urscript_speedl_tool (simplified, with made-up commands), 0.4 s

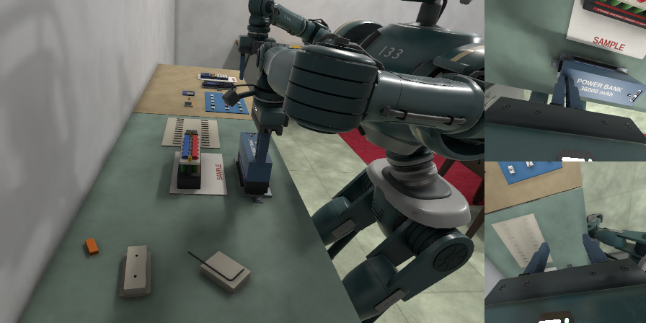R 61 236 1059, 1 100 0, 99 -1 11, 64. L 76 317 650, 0 100 -1, -12 1 99, 5. Base. Camera 417, 5 46 89, 99 -11 0

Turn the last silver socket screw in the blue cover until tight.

right: speedl(in_tool([0.000, 0.000, 0.000, 0.00, 0.00, 0.00]), a=5)
right: rq_move(106)
left: speedl(in_tool([0.000, 0.000, 0.000, 0.00, 0.01, 1.47]), a=5)
left: rq_move(254)
set_base([0.000, 0.000, 0.000])
